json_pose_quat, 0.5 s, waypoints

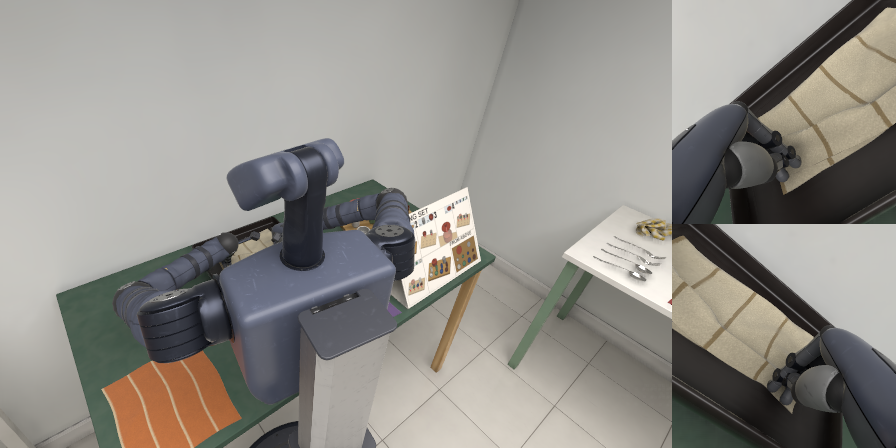R 630 -180 818, 13 7 -99, 96 23 14, 0, tips 16 64 117, 23 46 124, 5 39 119, -10 43 56, -22 41 51. L 617 19 819, 6 -5 -100, -100 -6 -6, 0, tips 14 -55 121, 24 -46 124, 5 -38 121, -10 -43 56, -22 -42 51. Base. Camera -408 223 1760, 68 -43 -59, -49 -87 7
{"right": {"position": [0.630, -0.180, 0.818], "rotation": [0.030, 0.615, 0.785, 0.067], "gripper": 0.000, "thumb": [0.016, 0.064, 0.117], "index": [0.023, 0.046, 0.124], "middle": [0.005, 0.039, 0.119], "ring": [-0.010, 0.043, 0.056], "little": [-0.022, 0.041, 0.051]}, "left": {"position": [0.617, 0.019, 0.819], "rotation": [0.002, -0.728, 0.685, -0.040], "gripper": 0.000, "thumb": [0.014, -0.055, 0.121], "index": [0.024, -0.046, 0.124], "middle": [0.005, -0.038, 0.121], "ring": [-0.010, -0.043, 0.056], "little": [-0.022, -0.042, 0.051]}, "base": [0.000, 0.000, 0.000]}

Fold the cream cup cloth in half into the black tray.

{"right": {"position": [0.636, -0.179, 0.821], "rotation": [0.021, 0.616, 0.785, 0.059], "thumb": [0.019, 0.079, 0.106], "index": [0.018, 0.030, 0.115], "middle": [0.004, 0.033, 0.115], "little": [-0.021, 0.041, 0.051]}, "left": {"position": [0.617, 0.019, 0.817], "rotation": [0.002, -0.728, 0.685, -0.038], "thumb": [0.019, -0.083, 0.104], "index": [0.017, -0.029, 0.116], "middle": [0.004, -0.030, 0.115], "ring": [-0.011, -0.043, 0.056], "little": [-0.021, -0.042, 0.051]}}
